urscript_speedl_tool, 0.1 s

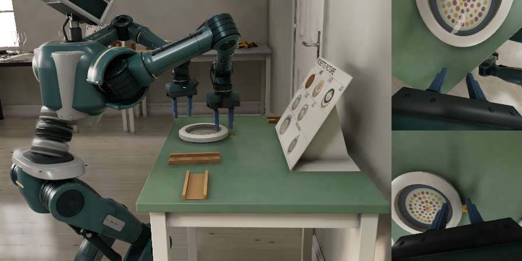R 86 438 1462, 0 100 -1, 97 0 24, 41. L -67 415 1568, -1 100 1, -91 0 -42, 46. Base. Camera 468, -1 29 96, 100 4 0

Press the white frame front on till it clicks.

speedl(in_tool([-0.012, -0.016, -0.054, 0.00, 0.00, 0.00]), a=5) # right
rq_move(68) # right
speedl(in_tool([0.000, 0.000, 0.000, 0.00, 0.00, 0.00]), a=5) # left
rq_move(148) # left
set_base([0.000, 0.000, 0.00])
